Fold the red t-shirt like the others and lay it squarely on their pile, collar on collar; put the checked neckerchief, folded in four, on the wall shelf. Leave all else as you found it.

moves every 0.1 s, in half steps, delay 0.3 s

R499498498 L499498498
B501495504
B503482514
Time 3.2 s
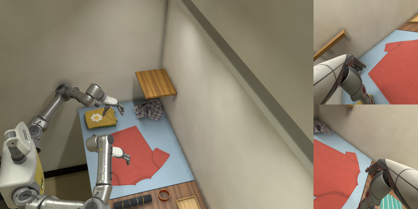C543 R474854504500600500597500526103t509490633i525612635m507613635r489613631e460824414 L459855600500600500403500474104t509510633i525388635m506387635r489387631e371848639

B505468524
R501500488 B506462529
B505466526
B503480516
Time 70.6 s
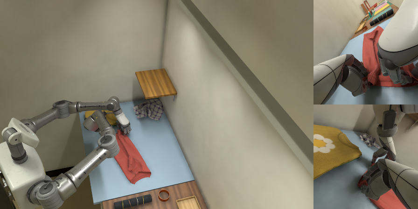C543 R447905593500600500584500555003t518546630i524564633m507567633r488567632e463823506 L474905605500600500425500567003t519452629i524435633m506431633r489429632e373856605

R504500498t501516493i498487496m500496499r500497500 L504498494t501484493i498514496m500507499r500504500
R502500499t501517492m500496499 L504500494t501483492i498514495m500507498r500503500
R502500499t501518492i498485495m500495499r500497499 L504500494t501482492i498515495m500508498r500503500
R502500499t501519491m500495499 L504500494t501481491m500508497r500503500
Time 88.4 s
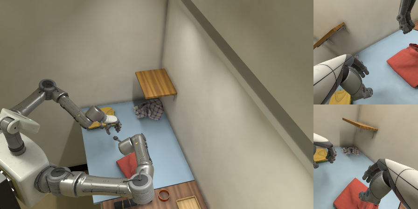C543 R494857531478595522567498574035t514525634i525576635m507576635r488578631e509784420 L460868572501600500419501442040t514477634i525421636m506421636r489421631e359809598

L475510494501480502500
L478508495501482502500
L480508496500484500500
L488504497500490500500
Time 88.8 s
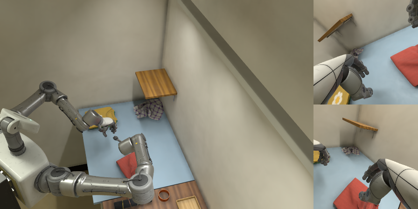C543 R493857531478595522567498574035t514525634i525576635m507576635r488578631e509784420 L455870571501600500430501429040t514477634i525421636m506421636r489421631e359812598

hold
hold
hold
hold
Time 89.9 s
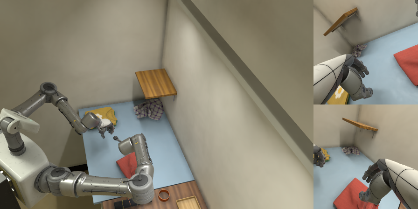C543 R494857531478595522567498574035t514525634i525576635m507576635r488578631e509784420 L452872570501600500436501424040t514477634i525421636m506421636r489421631e360814598

R496498500
R489498500500500504500
R481498502500500511500
R473498503500502515500
R465496505500502520500e503500512
R457494506501504526500e503498512
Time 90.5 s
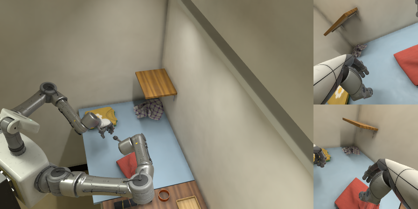C543 R492857531475594522567501574035t514525634i525576635m507576635r488578631e509784420 L452872570501600500436501424040t514477634i525421636m506421636r489421631e359814598

R451490509501504532500e503502512
R446486511501506537500e504508514
R446480516503508540500e504506514
R443472519503510547500e503504512
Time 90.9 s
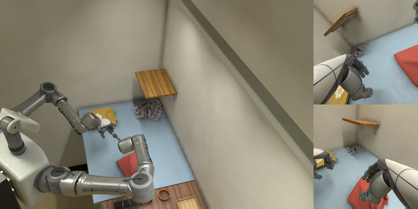C543 R484856532461589523568511572035t514525634i525576635m507576635r488578631e510784421 L452872570501600500435501424040t514477634i525421636m506421636r489421631e359813598

R445464525505514550500e503506512
R452456530504516553500e504506514
R459450536506520557500e504506514
R471444544505524559500e505508515
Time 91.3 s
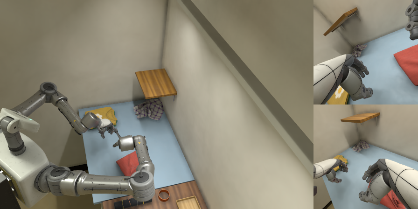C543 R472851536437573527566532568035t514525634i525576635m507576635r488578631e510784424 L452872570501600500435500424040t514477634i525421636m506421636r489421631e359813598

R485440550504530562500e506512517
R502442554504534562500e506514517
R519444557504540562500e504512518
R540452559502544563500e504512518
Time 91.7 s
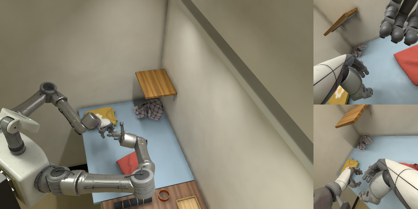C543 R464837546417536543556560557035t514525634i525576635m507576635r488578631e511785427 L452872570501600500436501424040t514477634i525421636m506421636r489421631e359813598

R560462561497550563500e505514520
R581476558495554562500e504512523
R594492552492556561500e504514523
R605512543489560558500e503510521
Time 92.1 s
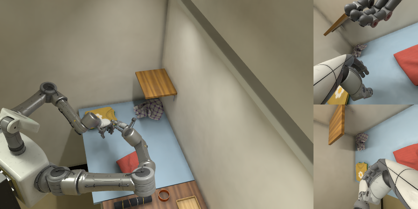C543 R472826560427500568539582541035t514525634i525576635m507576635r488578631e511786431 L452872570501600500436501424040t514477634i525421636m506421636r489421631e359813598

R609530532486562557500e503512521
R605544523482560554500e503510525
R591554518480558553500e502510530
R571558516478556554500e501508537
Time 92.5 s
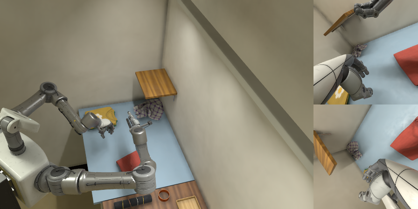C543 R496827571465483592512597523035t514525634i525576635m507576635r488578631e512788434 L452872570501600500436501424040t514477634i525421636m506421636r489421631e359813598

R549568511474552553500e501508541
R528574505471548552500e500508544
R512580497468544551500e499510547
R500584489466542552500e498510545
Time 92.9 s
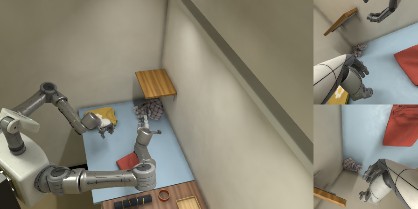C543 R515841575508494599479597508035t514525634i525576635m507576635r488578631e512790440 L452872570501600500436501424040t514477634i525421636m506421636r489421631e359813598

R494582483465544553500e497508543
R496576477464550556500e496510545
R503562477461560559500e495512548
R505550476460568562500e494514546
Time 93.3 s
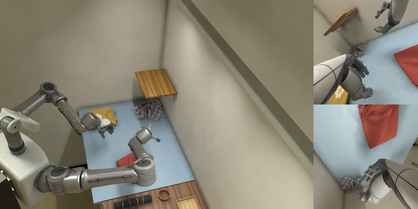C543 R518857573532521592448586499035t514525634i525576635m507576635r488578631e512792446 L452872570501600500436501424040t514477634i525421636m506421636r489421631e359813598

R497538475462572563500e494516546
R485528476462572563500e494518544
R474516477463566560500e494520540
R463506481465558555500e493518538
